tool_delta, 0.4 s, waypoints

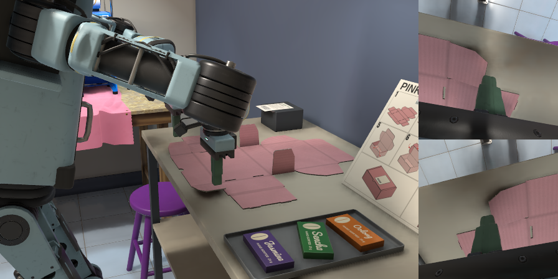R 14 444 978, 0 100 1, -33 -1 94, 0. L -108 445 1340, -1 100 1, -32 -1 95, 0. Base. Camera 494, 0 33 94, 100 1 0

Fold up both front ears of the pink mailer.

R500501531498500500500 L501498531502500500500 B500500500
